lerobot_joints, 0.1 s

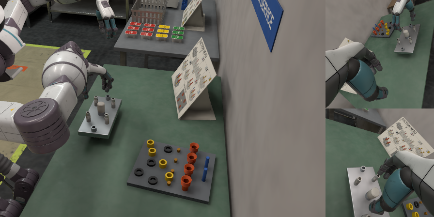R joints 134 20 -90 127 69 -68 64, 504 192 194, 1 0 -100, 64 77 0, 80, tips 22 8 154, 33 109 155, 9 107 154. L joints 104 109 -54 110 126 -78 -40, 452 578 303, 0 0 -100, -71 71 0, 50, tips 21 -23 153, 30 -93 155, 6 -94 154. Torso joints 379. Base. Camera 888 -952 981, -6 81 -59, 99 12 6
{"right_j1.pos": 134.2, "right_j2.pos": 20.2, "right_j3.pos": -89.7, "right_j4.pos": 126.7, "right_j5.pos": 69.3, "right_j6.pos": -67.8, "right_j7.pos": 63.7, "right_grip.pos": 67, "right_thumb_x.pos": 21.6, "right_thumb_y.pos": 7.6, "right_thumb_z.pos": 153.5, "right_index_x.pos": 33.4, "right_index_y.pos": 108.7, "right_index_z.pos": 154.8, "right_middle_x.pos": 8.9, "right_middle_y.pos": 107.5, "right_middle_z.pos": 154.5, "left_j1.pos": 104.1, "left_j2.pos": 109.4, "left_j3.pos": -53.5, "left_j4.pos": 110.1, "left_j5.pos": 126.2, "left_j6.pos": -78.0, "left_j7.pos": -39.7, "left_grip.pos": 42, "left_thumb_x.pos": 21.3, "left_thumb_y.pos": -23.0, "left_thumb_z.pos": 153.2, "left_index_x.pos": 29.7, "left_index_y.pos": -92.8, "left_index_z.pos": 154.6, "left_middle_x.pos": 6.0, "left_middle_y.pos": -93.6, "left_middle_z.pos": 154.3, "t1.pos": 379.2, "forward.pos": 0.0, "left.pos": 0.0, "turn_left.pos": 0.0}

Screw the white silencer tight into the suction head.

{"right_j1.pos": 133.9, "right_j2.pos": 20.4, "right_j3.pos": -89.9, "right_j4.pos": 126.6, "right_j5.pos": 68.9, "right_j6.pos": -67.6, "right_j7.pos": 63.5, "right_grip.pos": 52, "right_thumb_x.pos": 21.6, "right_thumb_y.pos": 17.6, "right_thumb_z.pos": 153.5, "right_index_x.pos": 33.4, "right_index_y.pos": 97.7, "right_index_z.pos": 154.8, "right_middle_x.pos": 8.9, "right_middle_y.pos": 96.5, "right_middle_z.pos": 154.5, "left_j1.pos": 104.1, "left_j2.pos": 109.4, "left_j3.pos": -53.5, "left_j4.pos": 110.1, "left_j5.pos": 126.2, "left_j6.pos": -78.0, "left_j7.pos": -39.7, "left_grip.pos": 41, "left_thumb_x.pos": 21.3, "left_thumb_y.pos": -23.1, "left_thumb_z.pos": 153.2, "left_index_x.pos": 29.7, "left_index_y.pos": -92.8, "left_index_z.pos": 154.7, "left_middle_x.pos": 6.0, "left_middle_y.pos": -93.6, "left_middle_z.pos": 154.3, "t1.pos": 379.2, "forward.pos": 0.2, "left.pos": 0.2, "turn_left.pos": 0.0}
